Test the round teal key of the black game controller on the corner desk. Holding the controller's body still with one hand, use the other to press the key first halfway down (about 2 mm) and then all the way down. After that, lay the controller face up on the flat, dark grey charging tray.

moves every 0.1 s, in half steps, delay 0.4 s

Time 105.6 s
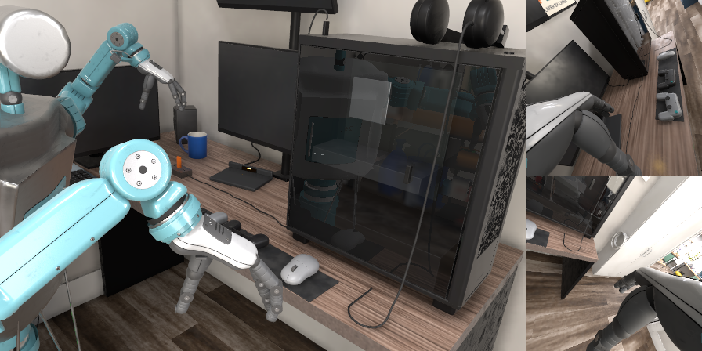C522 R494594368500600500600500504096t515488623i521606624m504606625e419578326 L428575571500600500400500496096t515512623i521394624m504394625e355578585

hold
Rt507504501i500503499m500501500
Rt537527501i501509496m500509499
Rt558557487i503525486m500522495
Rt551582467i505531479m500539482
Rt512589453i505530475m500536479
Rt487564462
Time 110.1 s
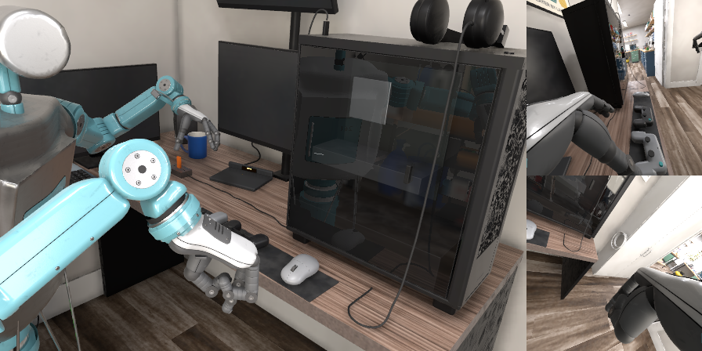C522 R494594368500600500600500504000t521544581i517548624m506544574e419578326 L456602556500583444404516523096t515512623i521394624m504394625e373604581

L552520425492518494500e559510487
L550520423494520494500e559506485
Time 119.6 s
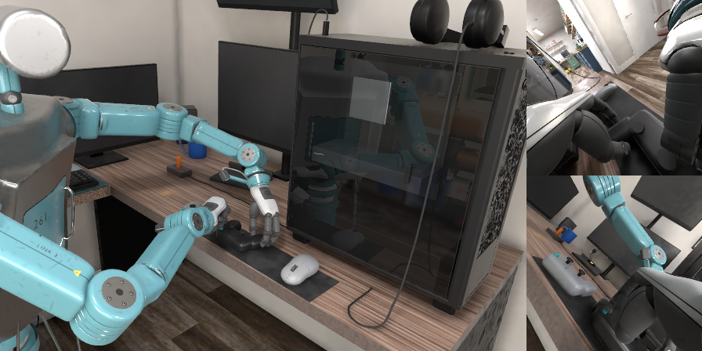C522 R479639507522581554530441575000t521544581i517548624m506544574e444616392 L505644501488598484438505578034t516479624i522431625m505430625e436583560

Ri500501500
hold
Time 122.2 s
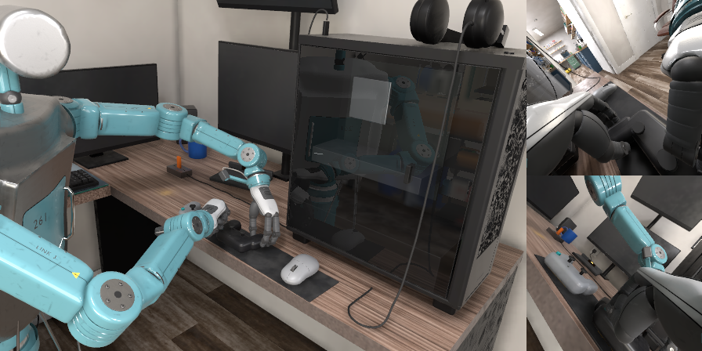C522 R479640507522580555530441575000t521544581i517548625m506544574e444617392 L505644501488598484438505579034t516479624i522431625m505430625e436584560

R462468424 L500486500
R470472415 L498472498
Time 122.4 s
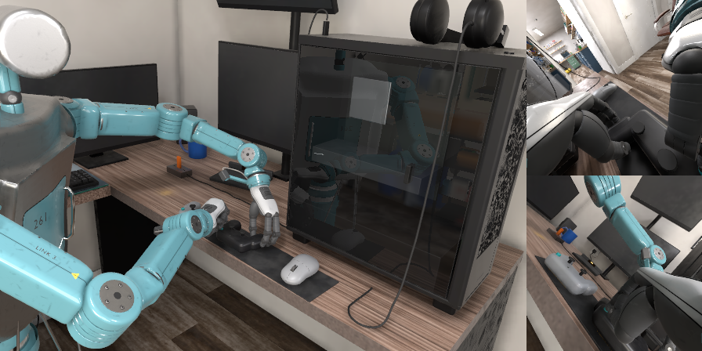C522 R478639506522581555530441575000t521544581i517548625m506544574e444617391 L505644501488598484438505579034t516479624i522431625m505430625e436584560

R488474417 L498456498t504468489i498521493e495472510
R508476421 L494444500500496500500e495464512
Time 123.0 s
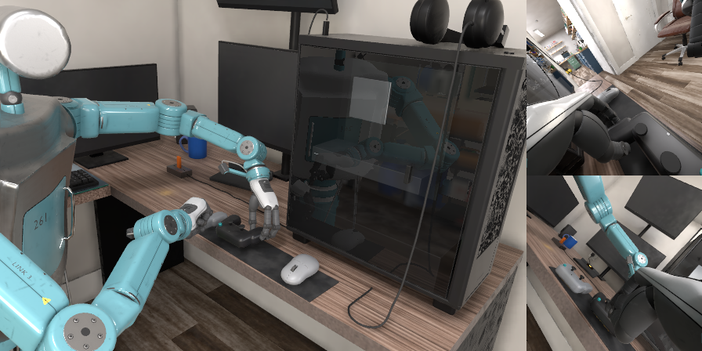C522 R470629483523581555530441575000t521544581i517547624m506544574e441615370 L505638501489598484438505578034t515479624i521431625m505431625e436581561

R507494480 L439480563498436500500
L442494571498434500500
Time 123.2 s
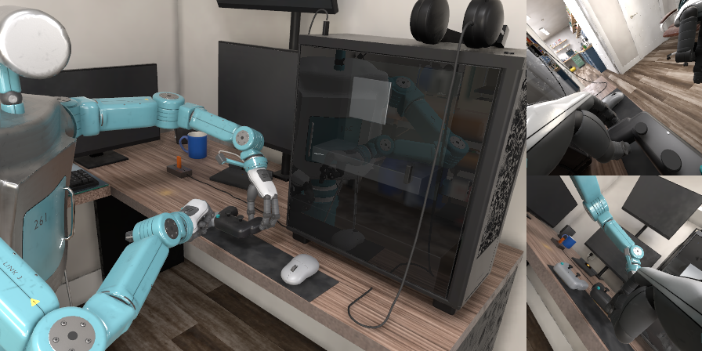C522 R472627476522581555530441575000t521544581i517547624m506544574e440611363 L503630501490598484433506574034t516479624i521431625m505431625e434576564

L450500577498434500500
R502500500 L458500582500434500500
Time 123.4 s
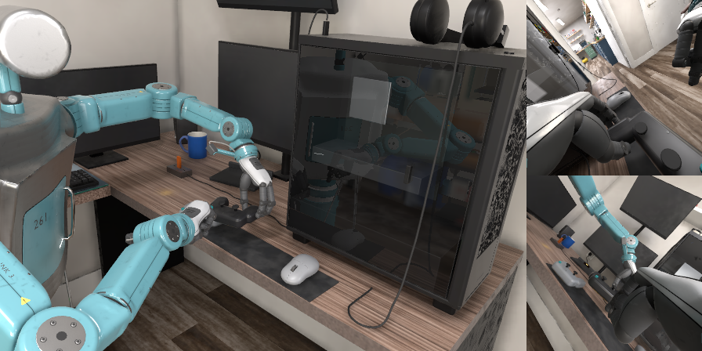C522 R473625472522581555530441575000t521544581i517547624m506544574e440607358 L499624506493598483420505560034t516479624i521431625m505431625e428570570

L464502586500432500500
L468502586498432500500
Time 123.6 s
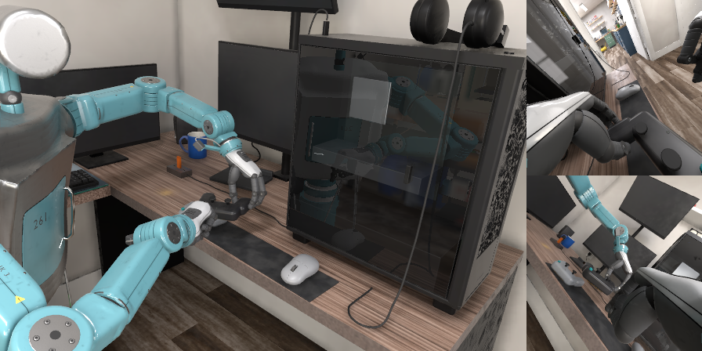C522 R474625470522581555530441575000t521544581i517547624m506544574e440605355 L493623513498598481408506540034t516479624i521431625m505431625e419567577

L470502586498434500500
L471500588500434500500
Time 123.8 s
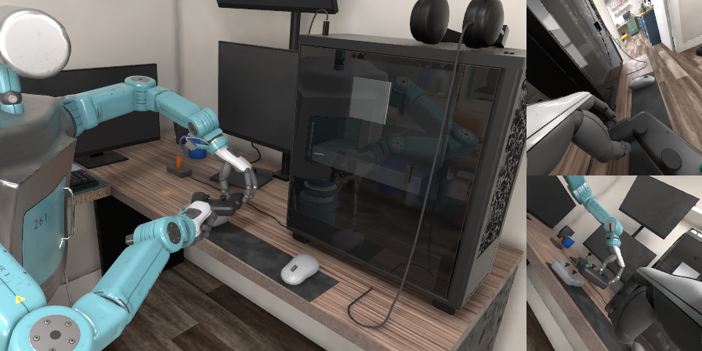C522 R474625470522581555530441575000t521544581i517547624m506544574e440605355 L488623521504598481402507517034t516479624i521431625m505431625e409568582

L471502588500434500500
L471502588498434498500
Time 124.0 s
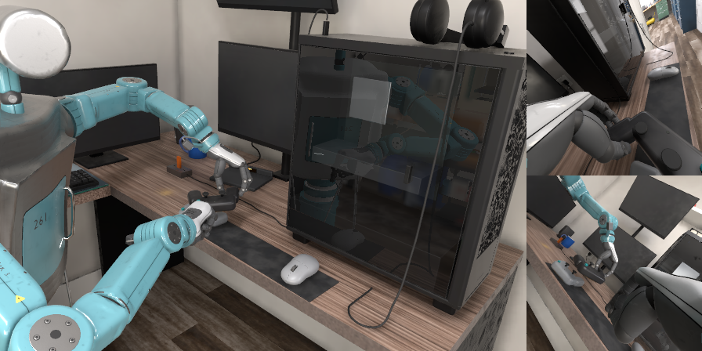C522 R474625470522581555530441575000t521544581i517547624m506544574e440605355 L484624531509598482401507492034t516479624i521431625m505431625e402570585

L470502586498434498500t502467489m500510497
L470502586498434498500
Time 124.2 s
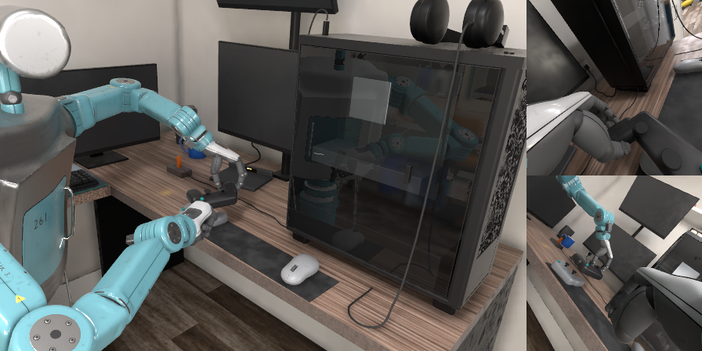C522 R474625470522581555530441575000t521544581i517547624m506544574e440605355 L482624540513598485406508468034t516479624i521431625m505431625e396571586

L470502586498434498500
L471502588498434498500
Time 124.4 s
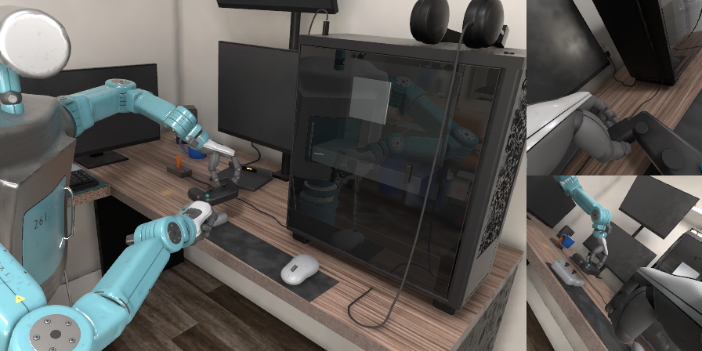C522 R474625470522581555530441575000t521544581i517547624m506544574e440605355 L479624549518598488416509446034t516479624i521431625m505431625e392572587

L470502586498434498500
L472502586498434498500
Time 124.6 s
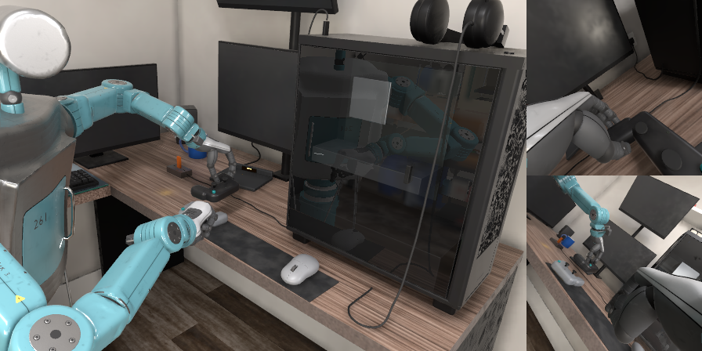C522 R474625470522581555530441575000t521544581i517547624m506544574e440605355 L476624559521597492432509428034t516479624i521431625m504431625e389572588

L474504583496434498500
L476506581496434498500
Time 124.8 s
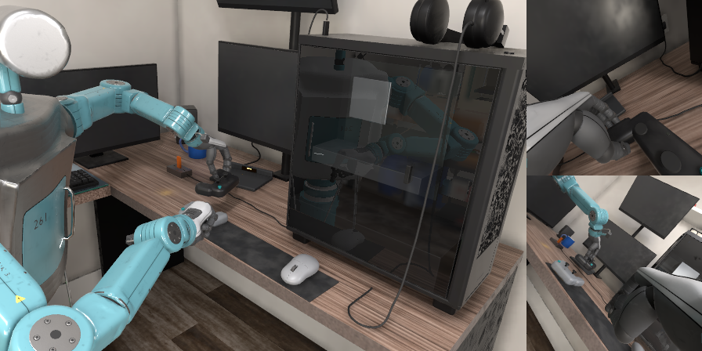C522 R474625470522581555530441575000t521544581i517547624m506544574e440605355 L473624568524597497451509413034t515479624i521431625m504431625e388573588

L482508575498434498500e526494499
L490512569498434496500e540492494
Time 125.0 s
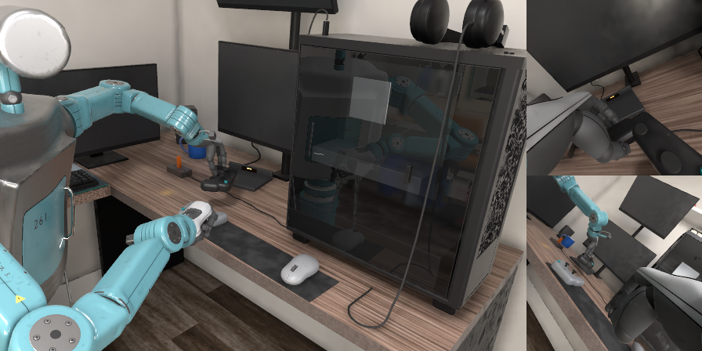C522 R474625470522581555530441575000t521544581i517547624m506544574e440605355 L470625578525597502474509404034t515479624i521431625m504431625e387573588

L499518560498436496500e546492492
L503522552496436496500
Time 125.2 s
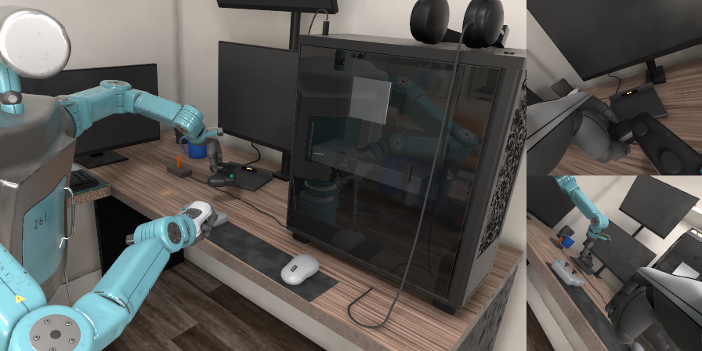C522 R474625470522581555530441575000t521544581i517547624m506544574e440605355 L467625587524597507498507400034t515479624i521431625m504431625e388573588

L508524542498434496500
L512524531498436496500
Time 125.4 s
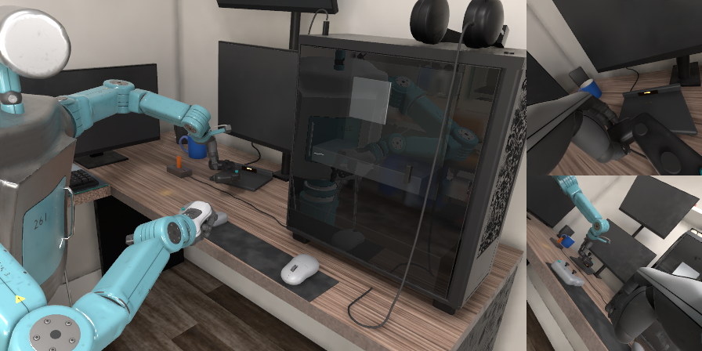C522 R474625470522581555530441575000t521544581i517547624m506544574e440605355 L466627595523597512522507403034t515479624i521431625m504431625e391573587

L513520523498448496500
L509516518498464496500
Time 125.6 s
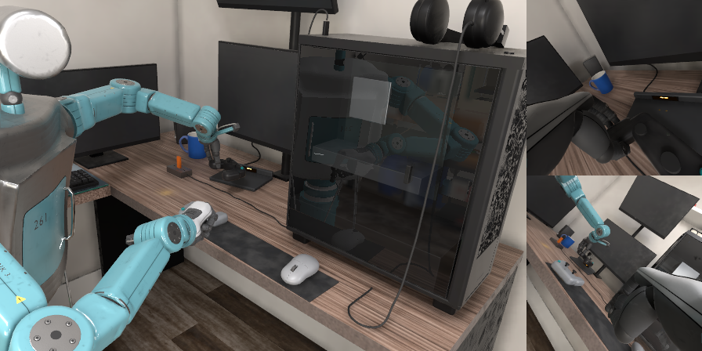C522 R474625470522581555530441575000t521544581i517547624m506544574e440605355 L466629602521597516545505411034t515479624i521431625m504431625e396572586

L505508510500480498500
L502502504
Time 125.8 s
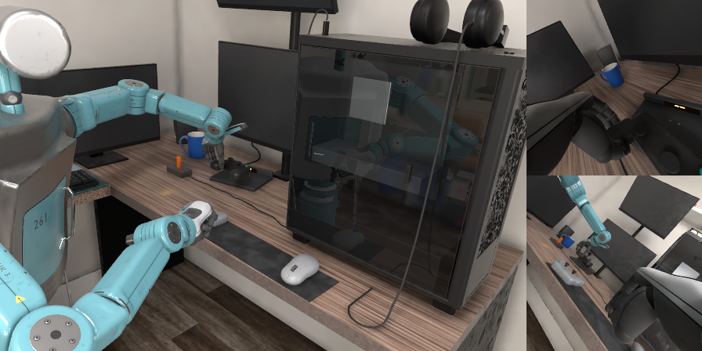C522 R474625470522581555530441575000t521544581i517547624m506544574e440605355 L466632606517597520565504424034t515479624i521431625m504431625e402572584

L500498500500500498500
L500498500
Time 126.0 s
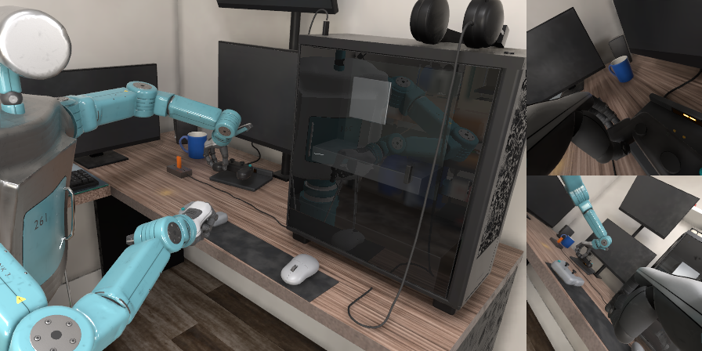C522 R474625470522581555530441575000t521544581i517547624m506544574e440605355 L468634608514597522578502437034t515479624i521431625m504431625e409573582

hold
hold
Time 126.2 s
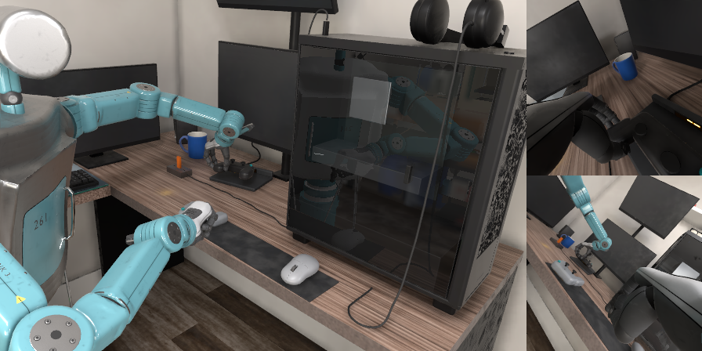C522 R474625470522581555530441575000t521544581i517547624m506544574e440605355 L468635609513597522581502442034t515479624i521431625m504431625e412573580

L505504510500500498500
L509508520
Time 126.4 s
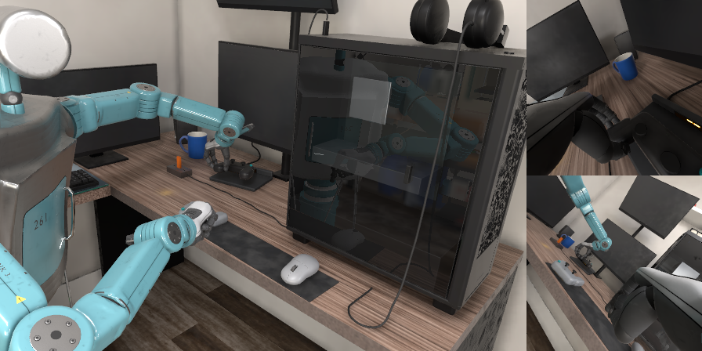C522 R474625470522581555530441575000t521544581i517547624m506544574e440605355 L468635609514597522581502441034t515479624i521431625m504431625e412574580

L511514525502500498500
L513516525502502498500
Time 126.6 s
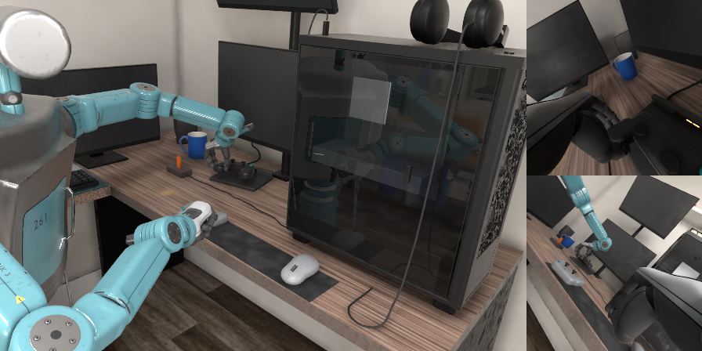C522 R474625470522581555530441575000t521544581i517547624m506544574e440605355 L468635609514597522581502441034t515479624i521431625m504431625e412573580

L511518521t505467489m500510498
L507518516
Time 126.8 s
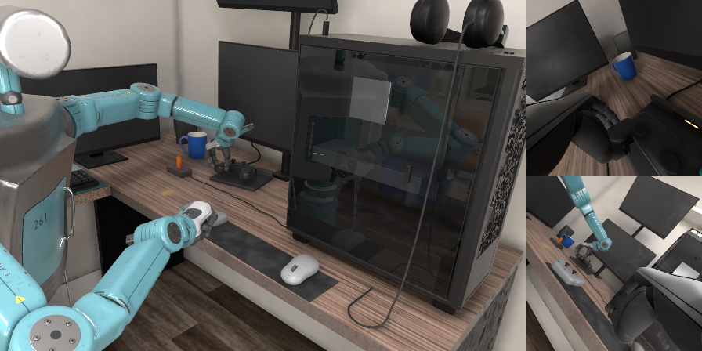C522 R474625470522581555530441575000t521544581i517547624m506544574e440605355 L469636611514597522581501441034t515479624i521431625m504431625e412574580

L504514508500500498500
L502510502
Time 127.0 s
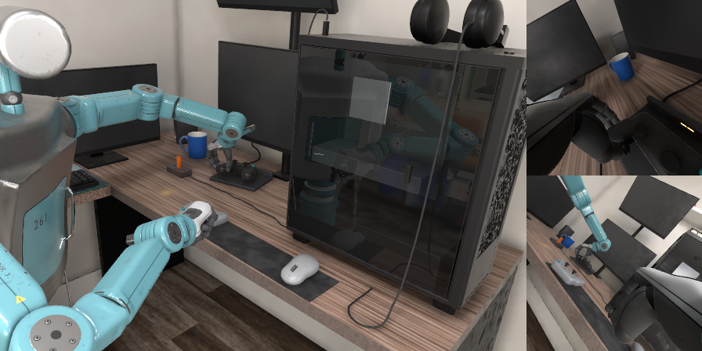C522 R474625470522581555530441575000t521544581i517547624m506544574e440605355 L470637613514596523581502441034t515479624i521431625m504431625e414574579

L500506500
hold
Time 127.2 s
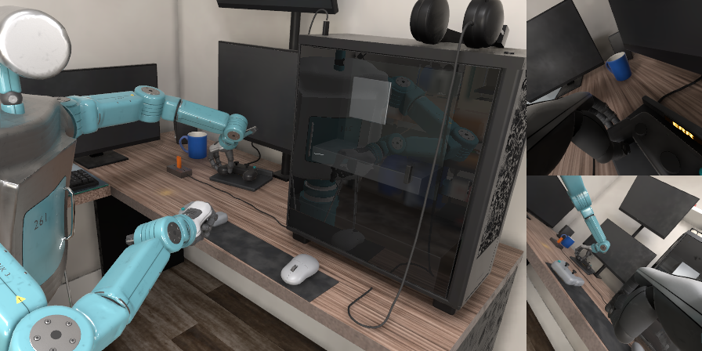C522 R474625470522581555530441575000t521544581i517547624m506544574e440605355 L471639616515596522581502441034t515479624i521431625m504430625e416575579

hold
hold
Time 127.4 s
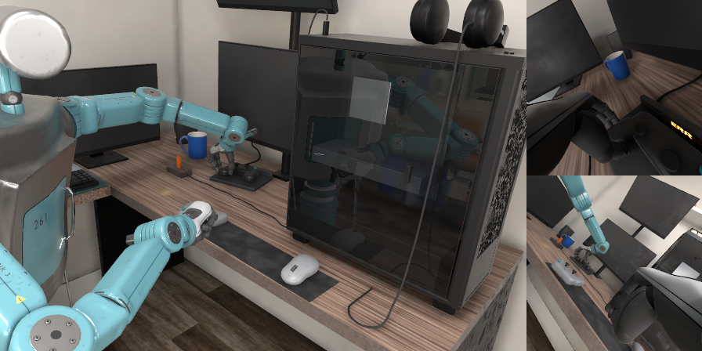C522 R474625470522581555530441575000t521544581i517547624m506544574e440605355 L472641616515596522581501441034t515479624i521431625m504431625e416576578

L500502500t502483496i500511497m500505498
Lt500499500i500500501m500501500
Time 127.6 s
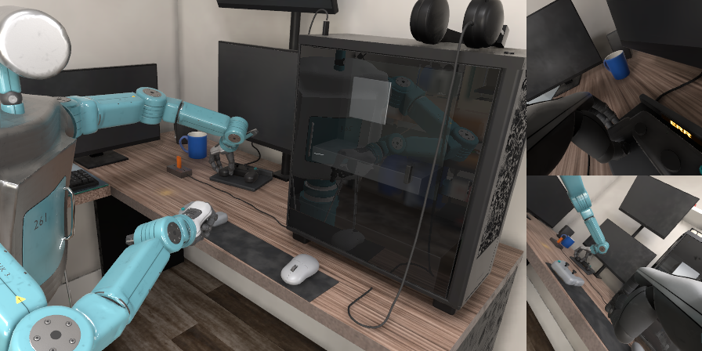C522 R474625470522581555530441575000t521544581i517547624m506544574e440605355 L472641616515596522580501441034t516479624i521431625m504431625e417577578

Lt500501500i500499500m500499500
Lt500501500i500498500m500498500
Lt500501499i500498499m500497500
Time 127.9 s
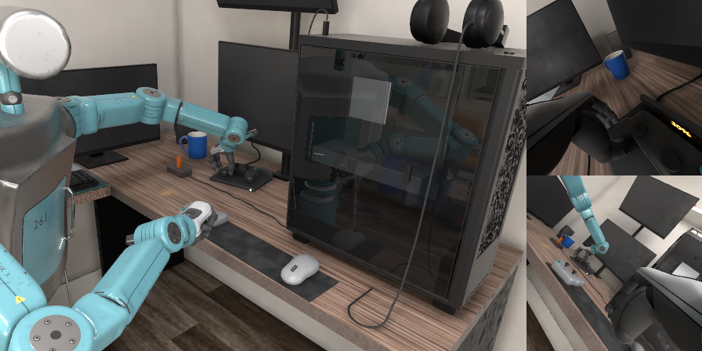C522 R474625470522581555530441575000t521544581i517547624m506544574e440605355 L472641616515596523580501441034t516479624i521431625m504431625e417577578

Lt500502500i500497500m500497500
Lt500506500i500492500m500492500
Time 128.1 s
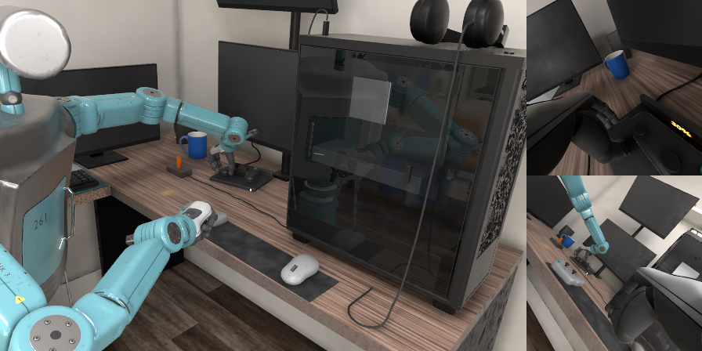C522 R474625470522581555530441575000t521544581i517547624m506544574e440605355 L472641616515596523581501441035t516481624i521431625m504431625e417577578

Lt500510500i500487500m500488500
Lt500510500i500486500m500486500
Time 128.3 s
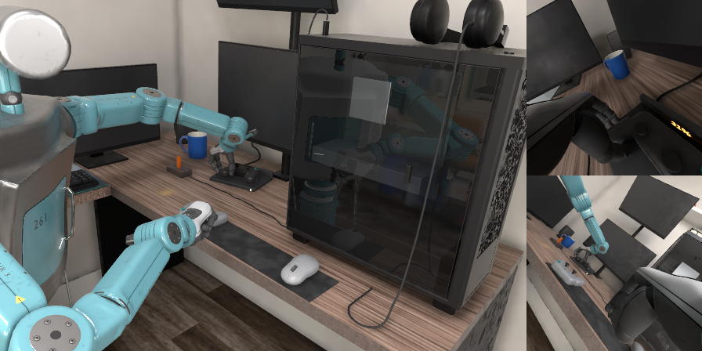C522 R474625470522581555530441575000t521544581i517547624m506544574e440605355 L472642616515596522581501441038t516482625i521430626m504430625e417577578

hold
hold
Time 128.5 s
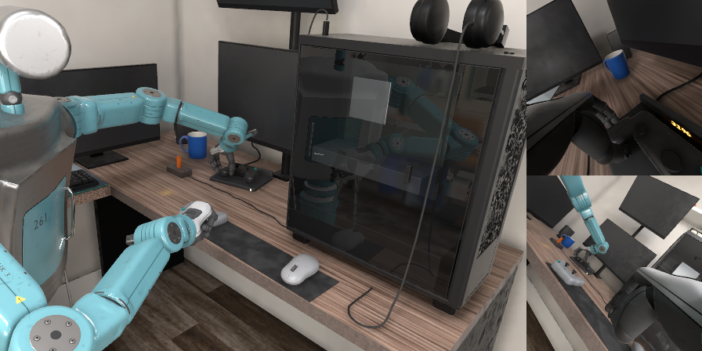C522 R474625470522581555530441575000t521544581i517547624m506544574e440605355 L472642616515596522581501441040t516483624i521428625m504428625e416577578

Lm500499500
L500494500
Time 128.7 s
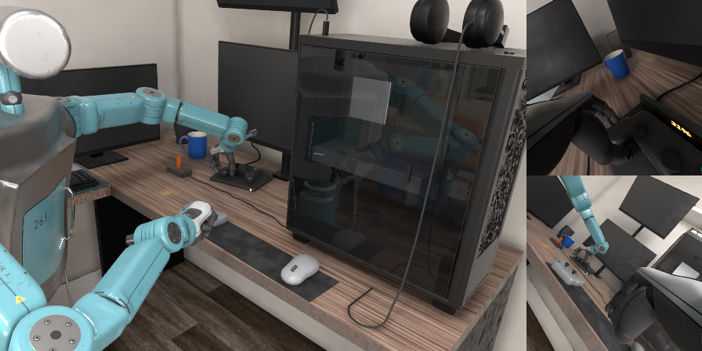C522 R474625470522581555530441575000t521544581i517547624m506544574e440605355 L472642616515596522581501441051t516488624i521422625m504422625e416577578

L500482498e500486502
L498468496
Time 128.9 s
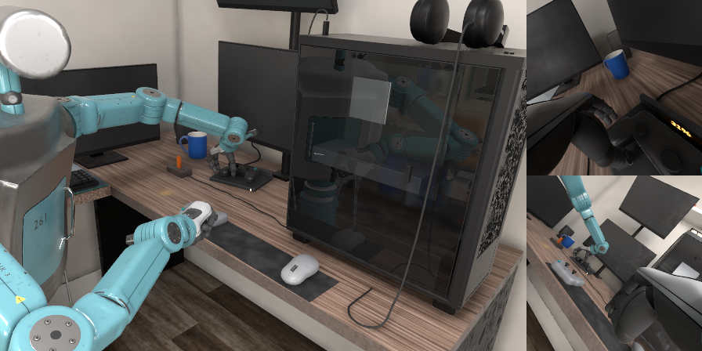C522 R474625470522581555530441575000t521544581i517547624m506544574e440605355 L472642616515596522581501441065t515493624i521414626m504414625e416577578

L496456492
L489448481500502500500
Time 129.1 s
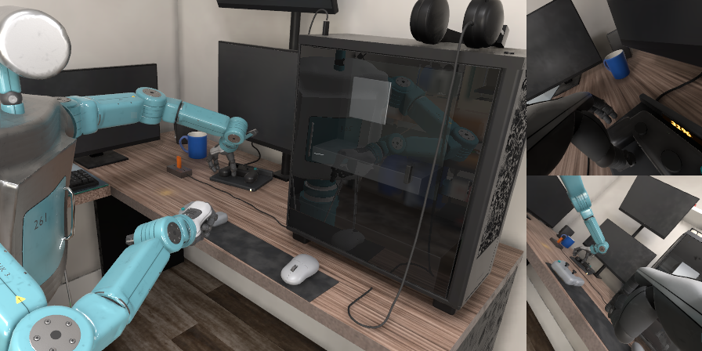C522 R474625470522581555530441575000t521544581i517547624m506544574e440605355 L472642616515596522581501441067t515494624i521412625m504412625e416577578

L480444465500506500500
L475446453500514500500
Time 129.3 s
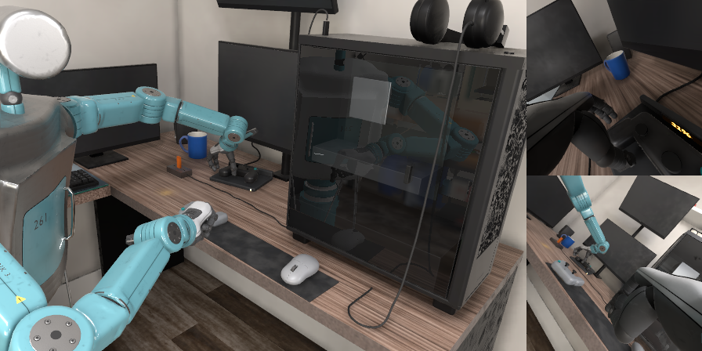C522 R474625470522581555530441575000t521544581i517547624m506544574e440605355 L472640616515596522581501441067t515495624i521412625m504412625e416575578

L471454449500520502500
L473460451500522502500
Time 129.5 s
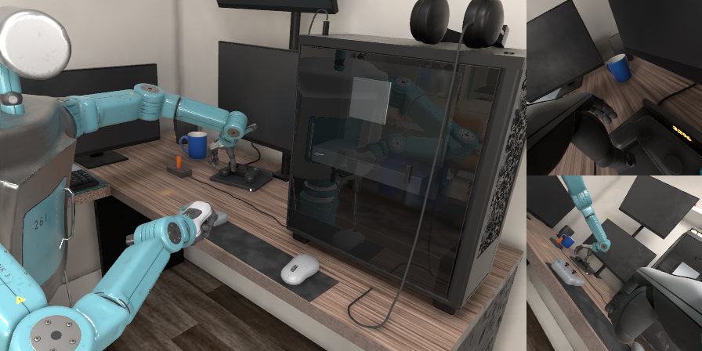C522 R474625470522581555530441575000t521544581i517547624m506544574e440605355 L471636615515596522581501441067t515495624i521412625m504412625e415573579

L476466455498522500500
L480470461498520500500
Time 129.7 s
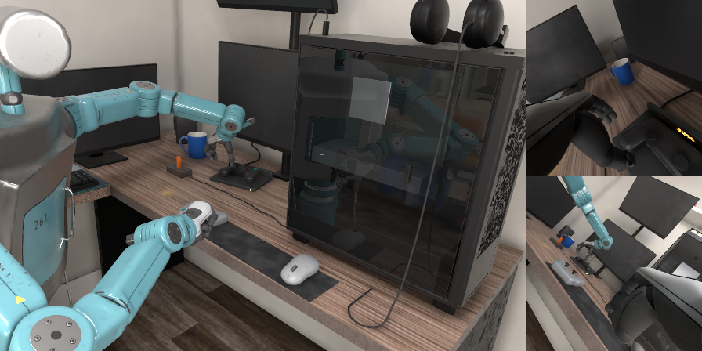C522 R474625470522581555530441575000t521544581i517547624m506544574e440605355 L469629612516596522579501439067t515495624i521412625m504412625e411571581

L482474469500516500500
L489482479500510502500
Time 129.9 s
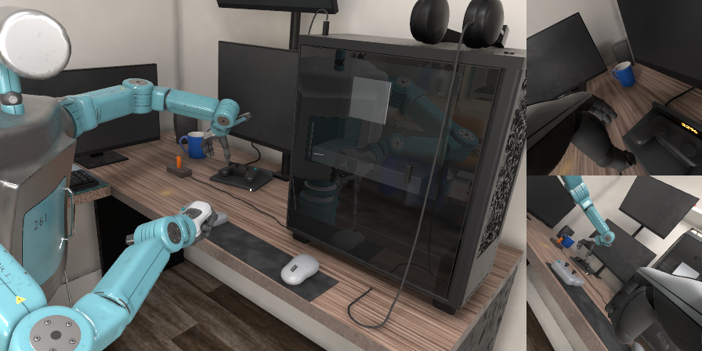C522 R474625470522581555530441575000t521544581i517547624m506544574e440605355 L466624606517596521575501433067t515495624i521412625m504412625e406570583

L495492490
hold
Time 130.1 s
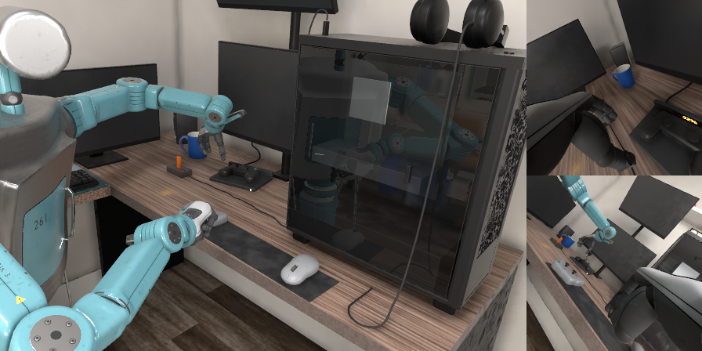C522 R474625470522581555530441575000t521544581i517547624m506544574e440605355 L464621601519596520569501428067t515495624i521412625m504412625e401570585

hold
hold
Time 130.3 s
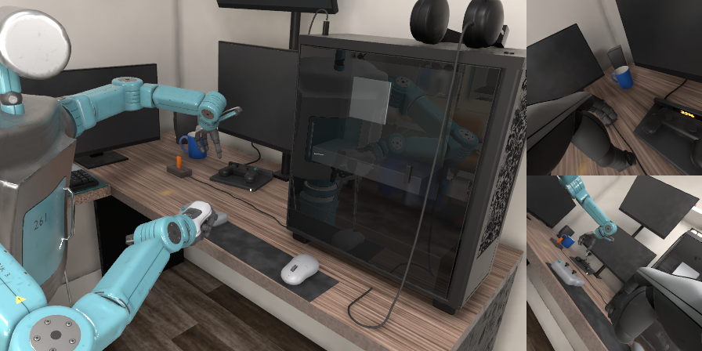C522 R474625470522581555530441575000t521544581i517547624m506544574e440605355 L462618598521596519564501423067t515495624i521412625m504412625e398570586

hold
hold
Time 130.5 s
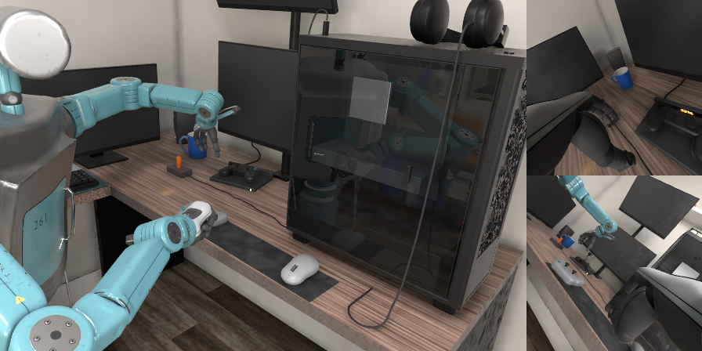C522 R474625470522581555530441575000t521544581i517547624m506544574e440605355 L461616597520596518563501422067t515495624i521412625m504412625e398570586

hold
hold
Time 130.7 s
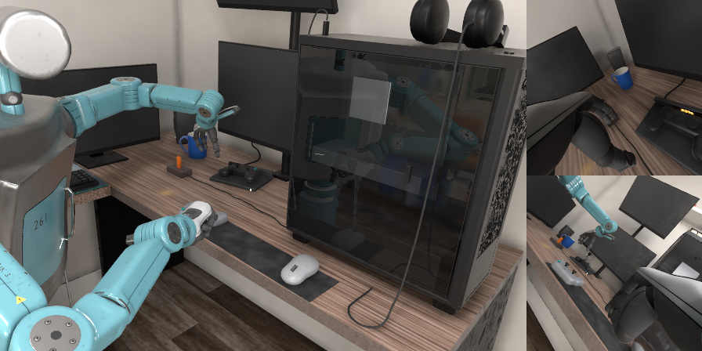C522 R474625470522581555530441575000t521544581i517547624m506544574e440605355 L461616597520596518563501422067t515495624i521412625m504412625e398570586

hold
hold
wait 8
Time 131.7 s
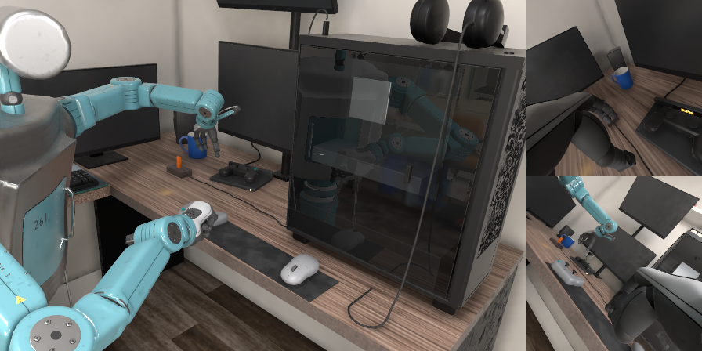C522 R474625470522581555530441575000t521544581i517547624m506544574e440605355 L461617597520596518563501422067t515495624i521412625m504412625e398570586

done
